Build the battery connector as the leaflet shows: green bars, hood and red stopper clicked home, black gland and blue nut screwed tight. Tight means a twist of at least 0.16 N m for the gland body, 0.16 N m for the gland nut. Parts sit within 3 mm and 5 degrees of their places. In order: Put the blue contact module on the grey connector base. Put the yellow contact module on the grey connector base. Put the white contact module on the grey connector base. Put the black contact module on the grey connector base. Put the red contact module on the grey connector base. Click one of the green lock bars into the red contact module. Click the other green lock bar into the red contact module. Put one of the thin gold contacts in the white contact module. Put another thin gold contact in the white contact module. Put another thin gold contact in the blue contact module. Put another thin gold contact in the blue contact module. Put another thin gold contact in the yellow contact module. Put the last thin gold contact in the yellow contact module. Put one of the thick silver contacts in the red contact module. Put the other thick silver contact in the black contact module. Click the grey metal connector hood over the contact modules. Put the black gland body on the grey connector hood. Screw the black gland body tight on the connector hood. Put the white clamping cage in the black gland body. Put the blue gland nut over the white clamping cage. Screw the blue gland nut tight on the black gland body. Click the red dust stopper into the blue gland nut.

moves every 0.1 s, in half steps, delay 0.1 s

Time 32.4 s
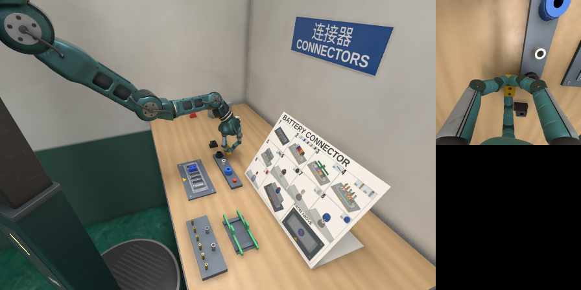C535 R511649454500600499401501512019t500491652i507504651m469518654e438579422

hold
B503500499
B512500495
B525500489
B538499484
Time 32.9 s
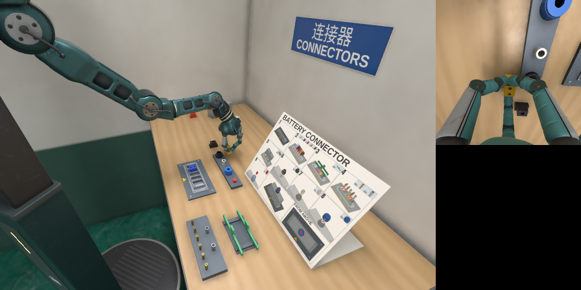C535 R512649454501600500401501512019t500491652i507504651m469518654e439579424

B549499480
B558499477
B563499475
R502500499 B566499472
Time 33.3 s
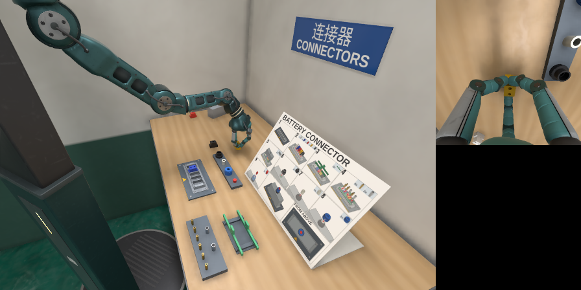C535 R525649464501600500402501518019t500491652i507504651m469518654e450579437

B565499472
B561499473
B554499475
B545499479
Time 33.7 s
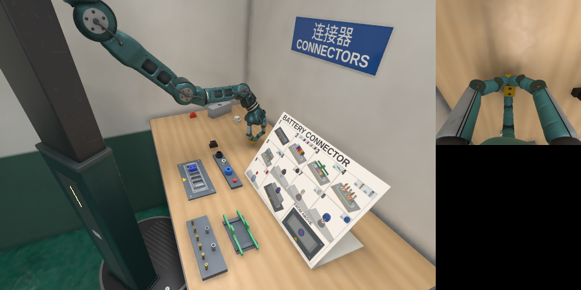C535 R544649477500600499403500526019t500491652i507504651m469518654e467579456

B535499484
R496496497 B522500491
hold
hold
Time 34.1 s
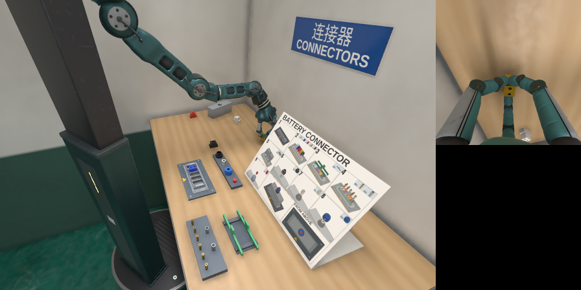C535 R555650483500600499405500531019t500491652i507504651m469518654e477579466

hold
hold
hold
hold
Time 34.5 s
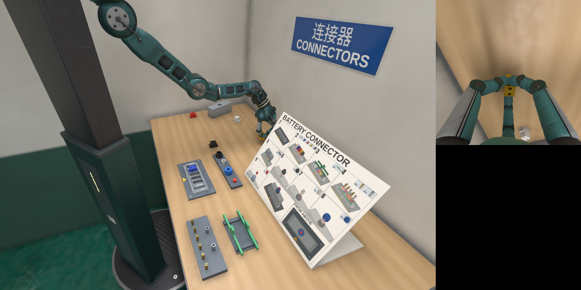C535 R554649483501600500405501530019t500491652i507504651m469518654e477579466

hold
hold
R496496495500502500500
R482484484500508500500
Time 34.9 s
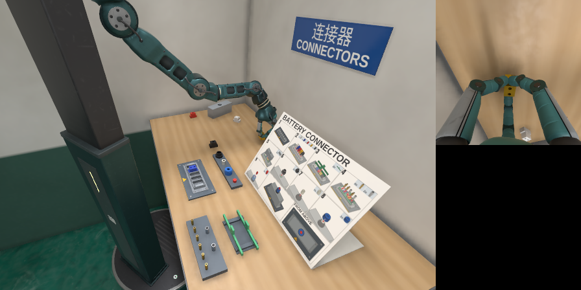C535 R555649483500600499405500530019t500491652i507504651m469518654e477579466

R462474467500518500500
R435472442500532500500
R412474422500544500500
R399480408500550500500
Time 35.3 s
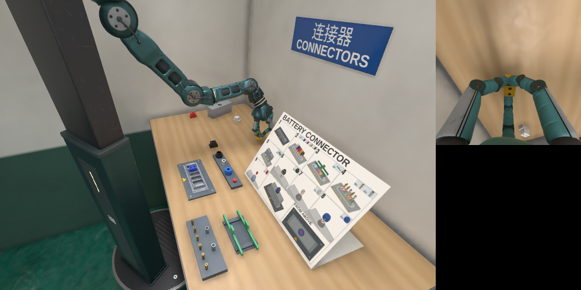C535 R548645477501600500409501542019t500491652i507504651m469518654e469586462

R398484407500552500500
R398490407499550503500
R399492408499550503500
R399494408499552503500
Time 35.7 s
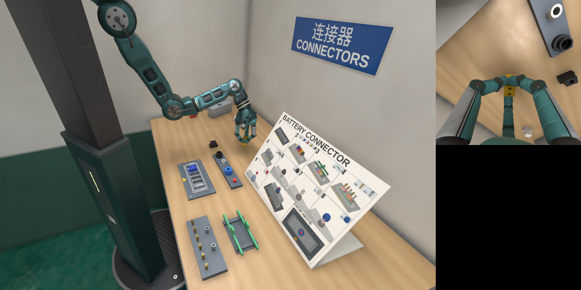C535 R526641458501600500430501572019t500491652i507504651m469518654e451597453

R399494408499552503500
R399496408499552503500
R399498408498550501500
R398498407498550501500
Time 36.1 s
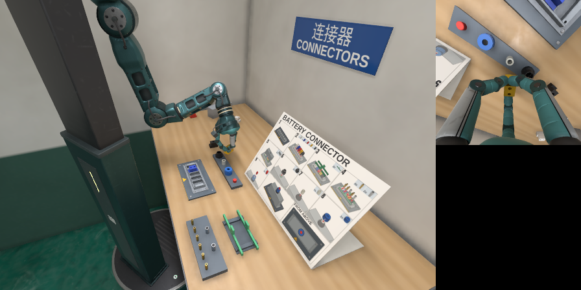C535 R505640439501600500461500592019t500491652i507504651m469518654e435601447

R398500407498552501500
R399502408499552503500
R403504411499548503500
R425506431498538501500
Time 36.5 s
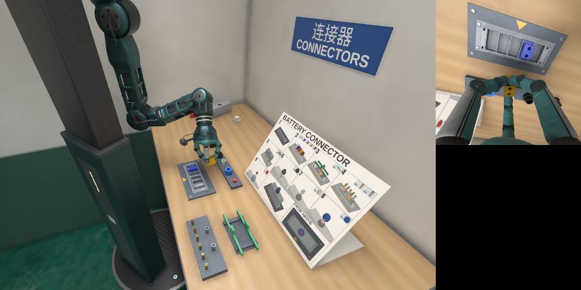C535 R484639420501600500496500600019t500491652i507504651m469518654e420602446

R452506454498526501500
R477506475
R490506489498506501500
R496504495
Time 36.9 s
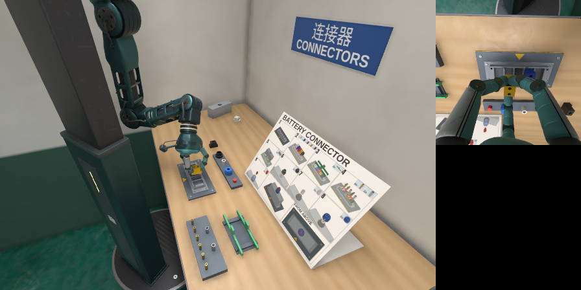C535 R472640410501600500516500599019t500491652i507504651m469518654e415601448

hold
hold
hold
hold
R500512500502492495500
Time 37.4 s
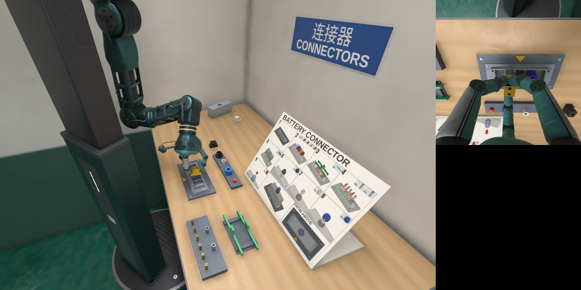C535 R472641409501600500517500598019t500491652i507504651m469518654e414601448

R499524498503486488500
R496528500504488489500
R498528501
R500528500
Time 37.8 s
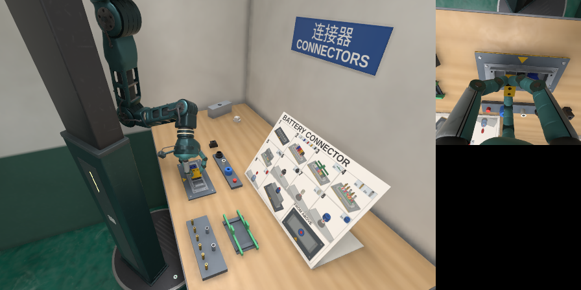C535 R472645409506600502511498599019t500491652i507504651m469518654e410600451

R502526499
R500520500t500497501i502501501m506497498
R497512499t500495502m506497499
R497504499t500494503i502501502
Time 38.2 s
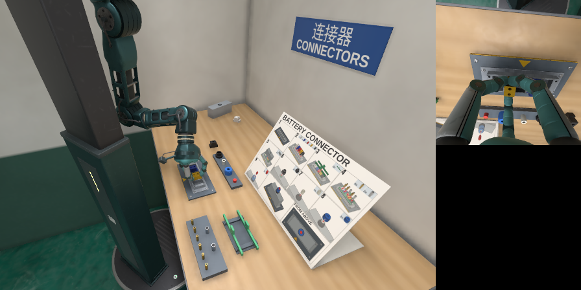C535 R472650409507600502510497599019t500491652i507504651m468518654e409600451

Rt500495502i503502502
Ri503502502
hold
R499502498500500500500t500494499i505503500m495503500
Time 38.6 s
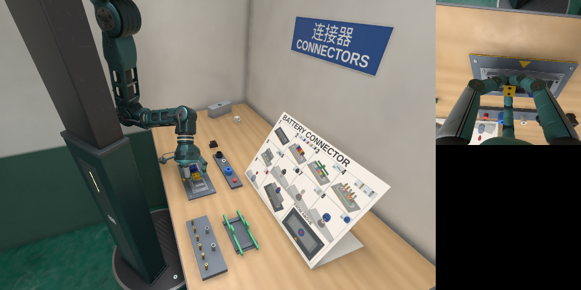C535 R472650409507600502510498599023t500488653i509505653m468518654e409600451

Rt500495498m493504500
Rt500495498m492504500
Rt500493500i504503500
Rt500495501i505503500m499500500
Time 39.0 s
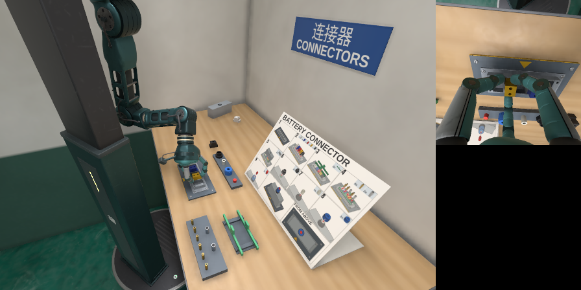C535 R472650409507600502510498599033t500483651i512507652m463521654e409600451

Rt500498501i505503500m501499500
Rt500500501i506504501m502499500
Rt500501501i506503502
Rt500501501i500500501
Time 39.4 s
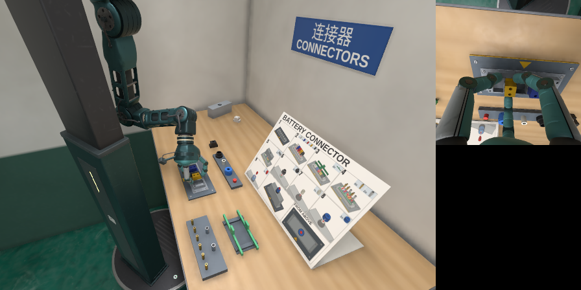C535 R472650409507600502510498599040t500478652i517510652m462522654e409600451

Rt500501501i497498500
R501502502
Rt500501500
hold
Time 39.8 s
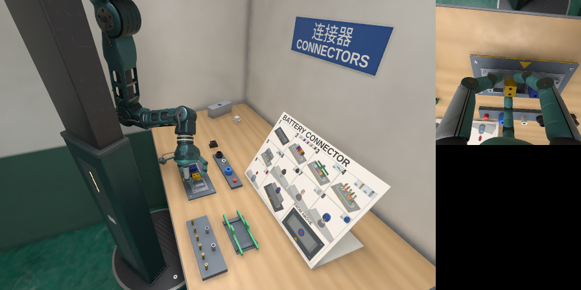C535 R472650409507600501510498599039t500479654i517510653m463521654e409600451

Rt500501498
R501494502
R501486502t500500497
R502476499t500500499
R503472505500498500500t500500501m499500499
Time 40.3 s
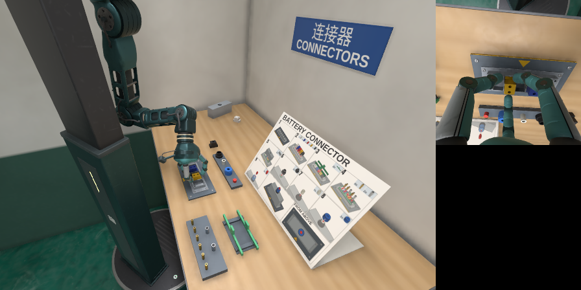C535 R472648409507600502510498599038t500480651i516509653m463521654e409600451

R512476530498486501500i501500500
R526486560498472501500
R541492591498456501500
R549494614496446502500
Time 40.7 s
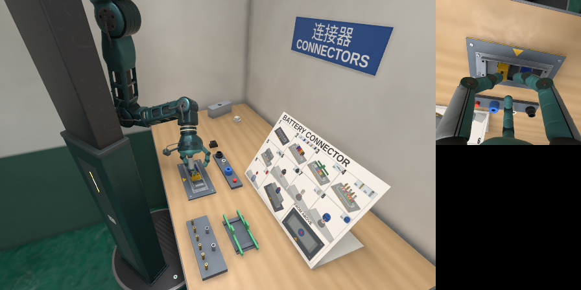C535 R475644418507600501496499600039t500480652i517510653m462522653e408600449

R553496625496442502500
R554500627498440501500m499500500
R555500626498440501500
R555500626498440501500
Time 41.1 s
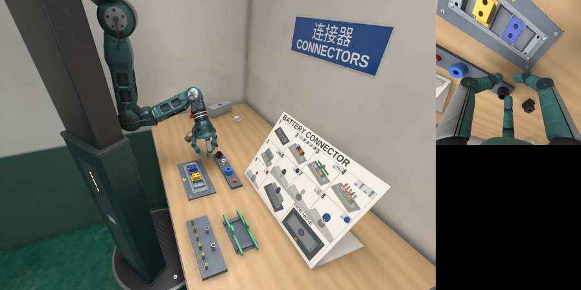C535 R486644443505600500456502590039t500480652i517510653m462522653e412601443

R555500626500440500500
R555502626501440502500
R555502626499440503500
R555502626498440501500
